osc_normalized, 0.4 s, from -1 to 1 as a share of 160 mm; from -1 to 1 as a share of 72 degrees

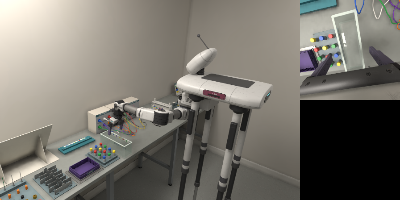R 636 343 166, 18 2 -98, 0 -100 -2, 110. Base. Camera -398 1359 966, 55 -76 -35, -80 -60 6

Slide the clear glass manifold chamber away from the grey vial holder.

[0.001, 0.000, -0.105, -0.005, 0.005, -0.007, -0.84, 0.000, 0.000, 0.000]
